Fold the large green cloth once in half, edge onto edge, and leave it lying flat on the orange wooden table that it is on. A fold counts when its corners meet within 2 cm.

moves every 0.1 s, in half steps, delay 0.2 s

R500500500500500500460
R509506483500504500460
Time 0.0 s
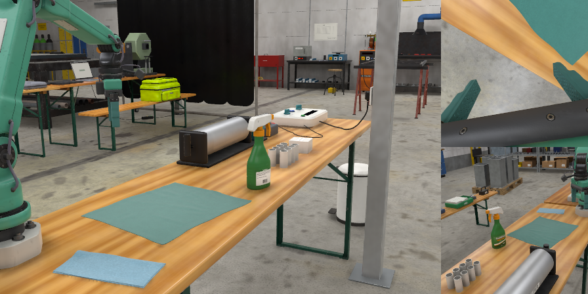C513 R423563583500600500529500404110

R521514456500512500460
R536524425500522500460
R545530402500528500460
R552534392500530500460
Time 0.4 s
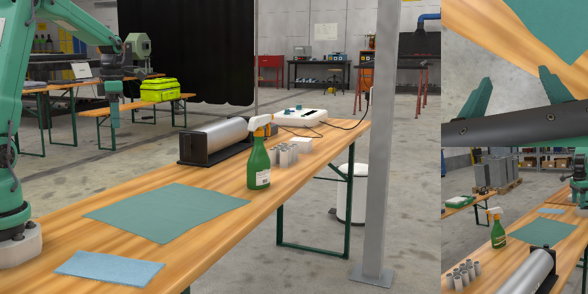C513 R425565579500600500525500403070

R554536388500530500477
R554538388500532500500
R552538386500532500500
R552538386500532500500
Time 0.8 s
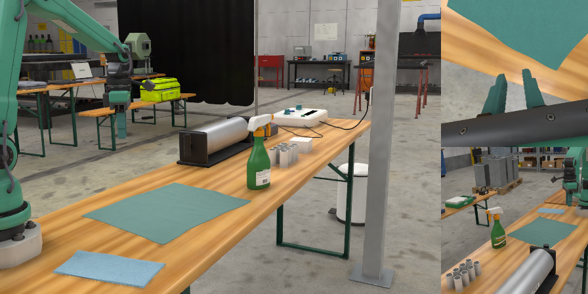C513 R434571558500600500505500400024

R552538388500532500500
R554538388500532500500
R554538388500532500500
R554540388500530500500
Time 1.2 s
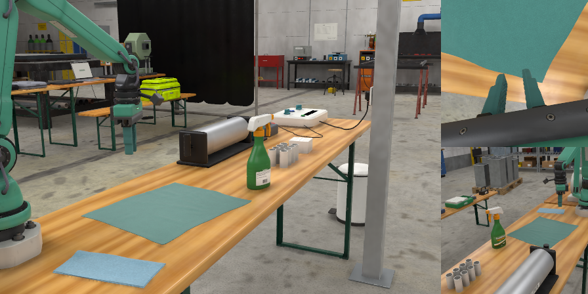C513 R443578539500600500486500401024

R554540388500530500500
R554542390500532500500
R554542390500532502500
R554544390500532502500
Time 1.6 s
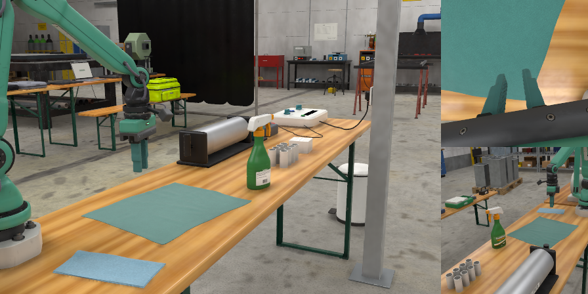C513 R451584522500600500471500404024

R554544390500532500500
R552546390500532500500
R552548392500530500500
R549546400500528500500
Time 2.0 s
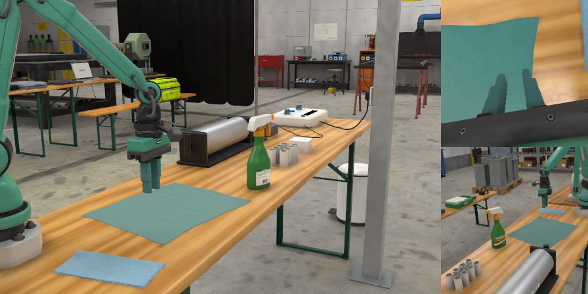C513 R461592500500600500451500413024

R544542412500526500500
R533532437500518498500
R519518464500510498500
hold
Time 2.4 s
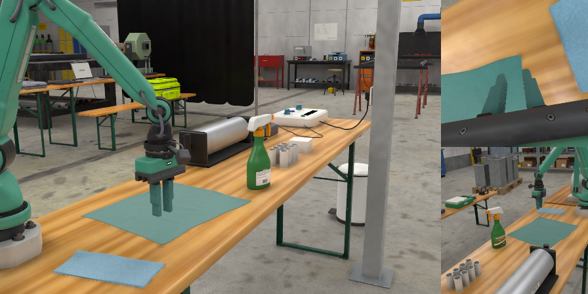C513 R468599486499600500439500421024

hold
R500500502500500500500
R500500502
R494518504
R485546509500502500500
R479570512500504500500
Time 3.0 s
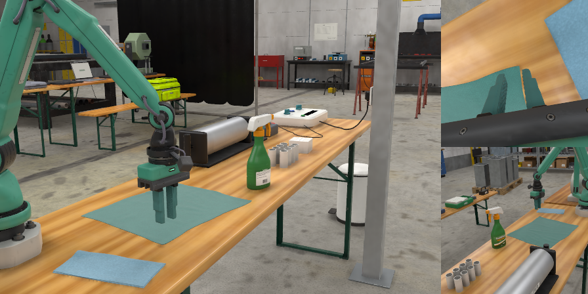C513 R470601483500600500436500423024

R483578509
R490564505
R496544502
R498522502
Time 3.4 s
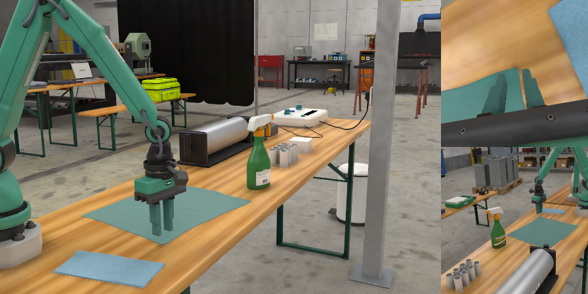C513 R467610485500600500435500424024

hold
hold
R500504500500500500476
hold
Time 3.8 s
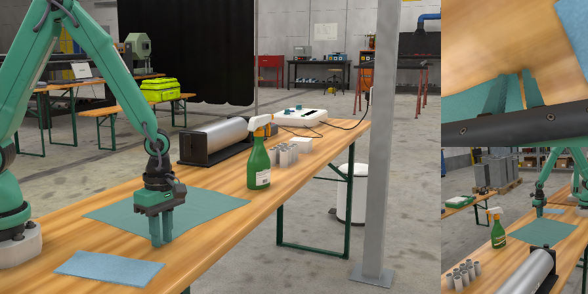C513 R467615485500600500435500424024

hold
hold
hold
R502490506
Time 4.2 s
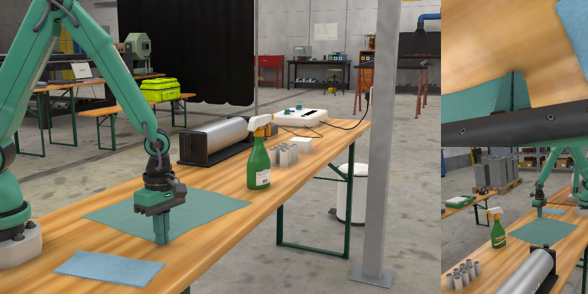C513 R467615485501600500435500424001

R511470515500496502500
R524442530500492500500
R533420542500488500500
R540412553500486500500
R547412563500484500500
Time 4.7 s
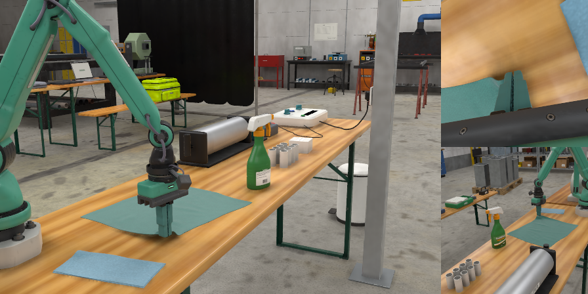C513 R470607489500600500438500422001

R553420570500484500500
R558428578500482500500
R560438584500482500500
R565448587500482500500
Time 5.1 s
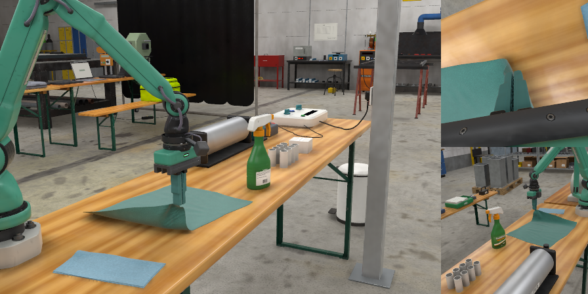C513 R478593501500600500446500416001

R565460585500484500500
R562470582500486500500
R547482561500488500500
R529490536
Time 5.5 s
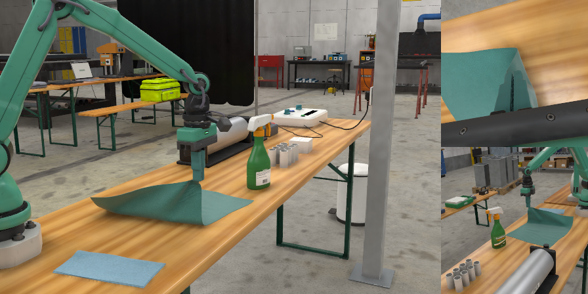C513 R489585515500600500454500411001

hold
hold
hold
hold
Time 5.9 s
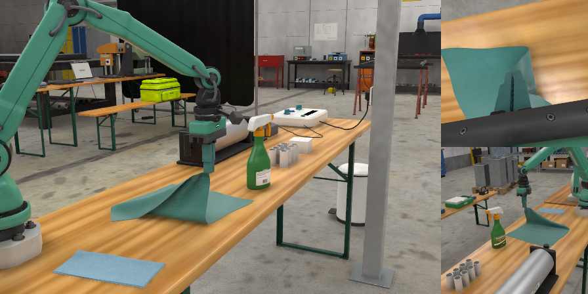C513 R493584520500600500457500410001

hold
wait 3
R522492522500504500500
R544484547500506500500
R566484573500508500500
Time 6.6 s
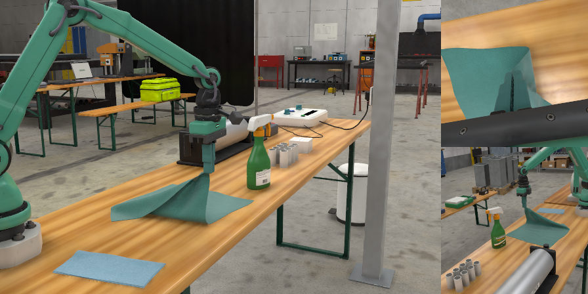C513 R493584520500600500457500410001

R575494585500510500500
R577514590500510500500
R575532591500510498500
R569556585500510498500
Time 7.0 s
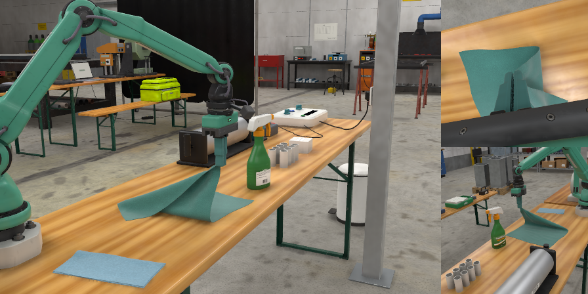C513 R504582532499600500452499412001

R562572578500510498500
R551590564500510498500
R542598551500508498500
R531598538500506498500
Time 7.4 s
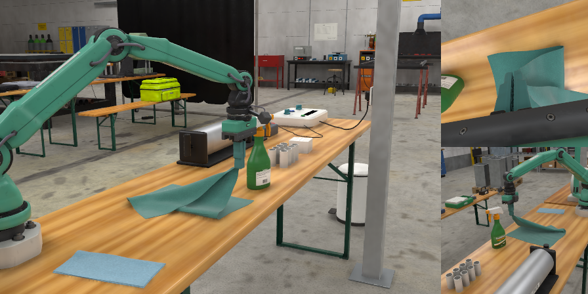C513 R514590545499600500448499415001

R522590526
R513574517
R507558510
R502536506
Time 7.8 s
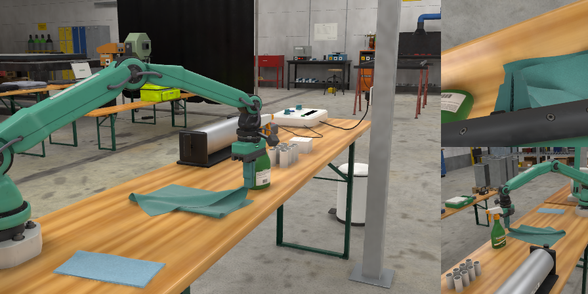C513 R520606552500600500444500417001

hold
R500504500500502500500
hold
hold
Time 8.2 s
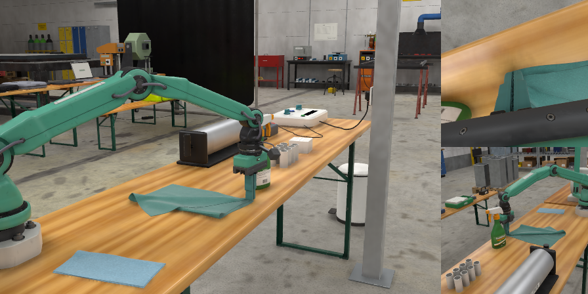C513 R521614554500600500444500417001

R500500500500500500522
hold
hold
hold
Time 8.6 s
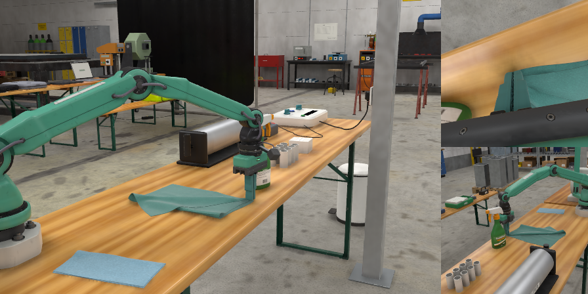C513 R521614553500600500443500418009

R498496500
R488472495500496500500
R471446490500492500500
R446432482500480500500
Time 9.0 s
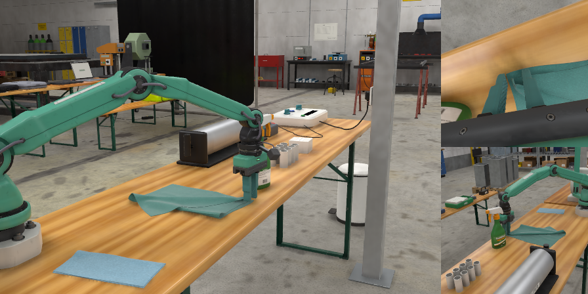C513 R521613553500600500444500417023

R424436476500468500500
R407448469500458500500
R399456466500454500500
R395466464500454500500
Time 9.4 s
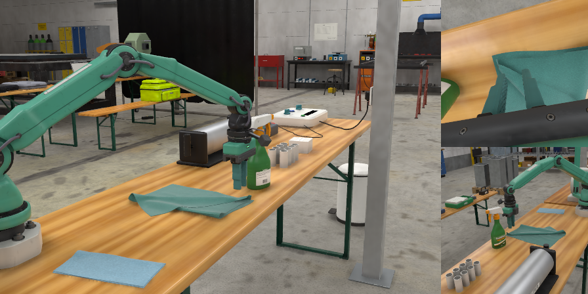C513 R510602550500600500458500409023

R393474464498456502500
R391480464498456502500
R391486464498456502500
R389490464500454500500
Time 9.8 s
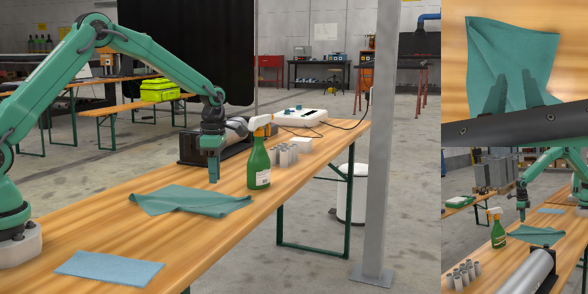C513 R494597544501600500480500402023

R389496462500456500500
R389502462500456500500
R393510464498456502500
R407524469498458502500
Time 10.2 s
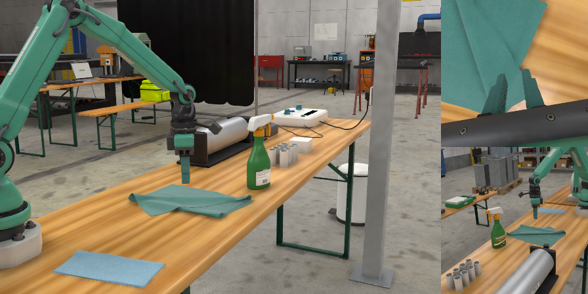C513 R473595537501600501510500401023

R426534476498464502500
R455528483
R477514492500490500500
hold
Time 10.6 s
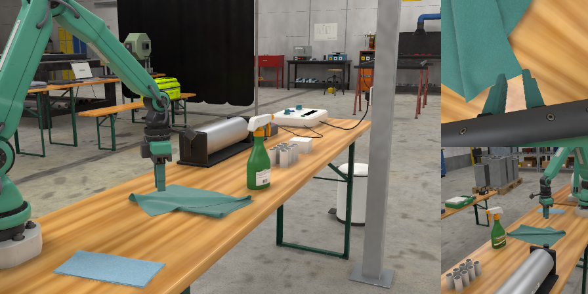C513 R459600533500600500532500405023

hold
hold
R496520496500490500500
R491538493500480500500
R487554489500470500500
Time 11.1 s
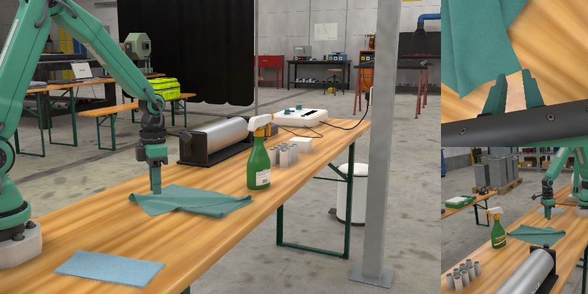C513 R458600532500600500533500405023

R489558491500470500500
R491556493500476500500
R496548496500486500500
R498536498
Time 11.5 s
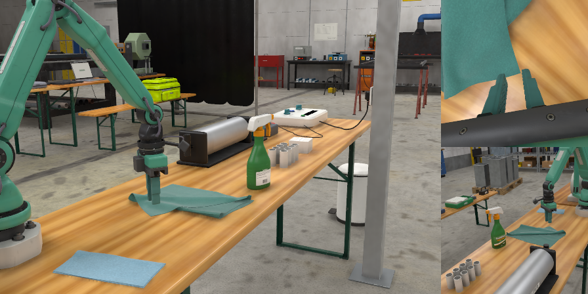C513 R456609531500600500547500412023

R500524500500498500500
R500514500
hold
hold
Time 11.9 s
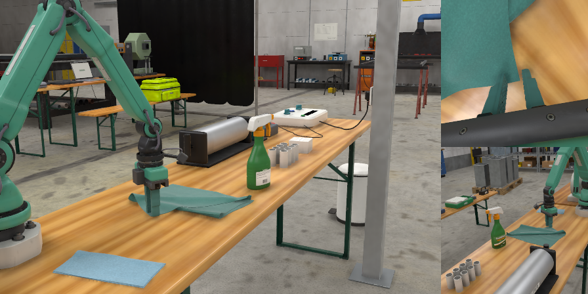C513 R456615530500600500551500414023

R500504500500500500476
hold
hold
hold
hold
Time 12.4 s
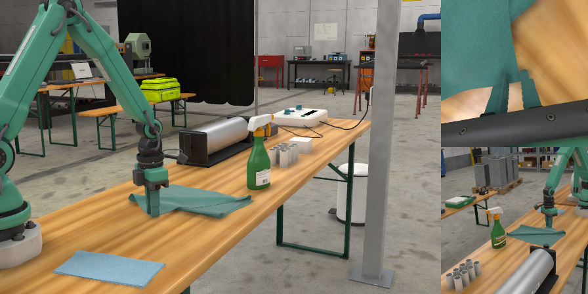C513 R456615531500600500551500414002

hold
R500502500500502500500
R506486506500508500500
R513464513500514500500
R518440531500524500500
R520426547500528500500
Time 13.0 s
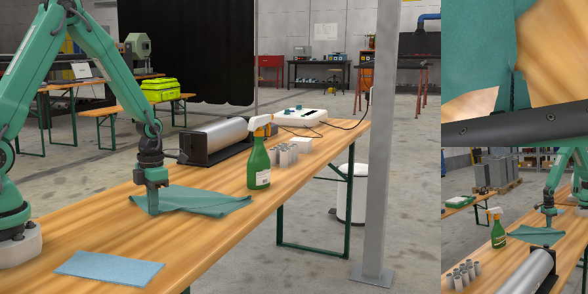C513 R457613531500600500548500412002

R513426565500532500500
R508434578500532500500
R504448582500530500500
R502462578500526500500
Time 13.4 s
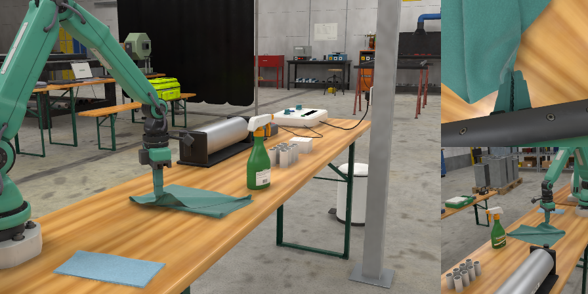C513 R459602539500600500535500406002

R500478554500516500500
R500490528
hold
hold
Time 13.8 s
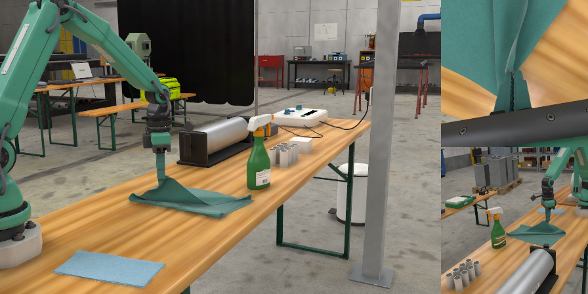C513 R459596551500600500521500402002

hold
R504492528500512500500
R508482558500526500500
R516472585500536500500
R523468593500542500500
